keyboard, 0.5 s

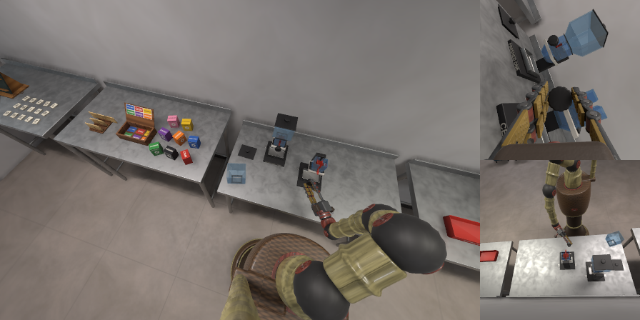R 423 1014 397, -24 2 97, 37 -92 11, 39. Base. Camera 1928, 0 87 49, 100 0 0

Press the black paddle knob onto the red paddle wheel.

> d35 r10 w12 i9 e1 l7 x9
